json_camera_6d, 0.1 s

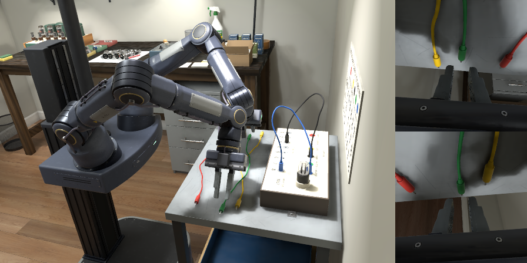R 69 178 951, -13 98 -14, 94 8 -32, 22. L 195 -11 1285, 26 40 88, -95 -7 31, 22. Base. Camera 1492, -9 -88 -47
{"right": {"position": [0.069, 0.178, 0.951], "rotation": [0.303, 0.177, 0.936, 0.944, 0.081, -0.321], "gripper": 0.022}, "left": {"position": [0.195, -0.011, 1.285], "rotation": [-0.190, 0.912, -0.364, -0.948, -0.074, 0.310], "gripper": 0.022}, "base": [0.000, 0.000, 0.000]}

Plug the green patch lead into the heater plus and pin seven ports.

{"right": {"position": [0.069, 0.191, 0.955], "rotation": [0.303, 0.177, 0.936, 0.944, 0.081, -0.321], "gripper": 0.022}, "left": {"position": [0.196, 0.001, 1.291], "rotation": [-0.191, 0.912, -0.364, -0.948, -0.075, 0.309], "gripper": 0.022}, "base": [0.000, 0.000, 0.000]}
